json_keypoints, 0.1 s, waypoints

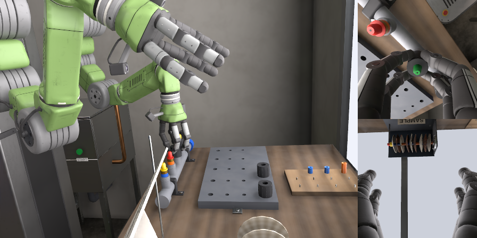R 568 -363 368, 82 0 -57, 0 100 0, 126, tips 18 -74 147, 18 74 147, -18 74 147, -18 -74 147. L 390 63 77, 0 0 -100, -73 68 0, 8, tips 19 12 145, 18 -12 146, -18 -12 145, -18 13 146. Base. Camera 613 -794 409, -22 94 -26, 97 20 -10
{"right": {"points": [469.9, -362.3, 436.3, 568.2, -435.6, 367.7, 568.4, -289.5, 367.5], "thumb": [18.4, -73.8, 146.7], "index": [18.4, 73.7, 146.7], "middle": [-18.4, 73.7, 146.7], "ring": [-18.4, -73.7, 146.7]}, "left": {"points": [390.9, 62.4, 196.6, 380.1, 72.2, 76.7, 400.8, 52.9, 76.6], "thumb": [19.0, 12.2, 145.0], "index": [18.4, -12.1, 145.6], "middle": [-18.4, -12.4, 145.4], "ring": [-18.4, 12.9, 145.5]}, "base": [0.0, 0.0, 0.000]}

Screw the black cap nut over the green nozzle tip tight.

{"right": {"points": [469.7, -362.0, 435.9, 568.0, -435.4, 367.3, 568.2, -289.3, 367.0], "index": [18.4, 73.6, 146.7], "middle": [-18.4, 73.6, 146.7]}, "left": {"points": [389.8, 62.8, 196.7, 391.2, 72.1, 76.7, 388.7, 52.2, 76.8], "thumb": [18.7, -1.0, 139.0], "index": [18.4, 10.1, 134.4], "middle": [-18.4, 8.7, 135.3], "ring": [-18.4, -10.1, 134.5]}, "base": [-0.4, -0.1, 0.000]}
